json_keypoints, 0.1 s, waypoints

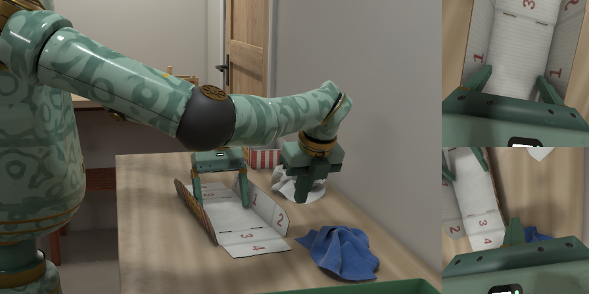R 562 -140 78, -3 37 -93, 100 6 -1, 0. L 444 15 17, 2 -42 -91, -100 -5 0, 94. Base. Camera 144 -1097 443, 25 94 -25, 97 -25 1
{"right": {"points": [565.9, -185.4, 189.4, 552.0, -141.0, 78.3, 571.9, -139.7, 78.1]}, "left": {"points": [441.3, 65.3, 125.6, 386.9, 12.1, 16.6, 500.9, 17.6, 16.8]}, "base": [0.0, 0.0, 0.000]}

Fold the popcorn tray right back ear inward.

{"right": {"points": [559.8, -186.1, 148.0, 545.6, -141.8, 36.9, 565.5, -140.5, 36.7]}, "left": {"points": [440.4, 64.5, 118.8, 386.3, 11.8, 9.4, 500.3, 17.5, 9.9]}, "base": [0.2, 0.1, 0.000]}
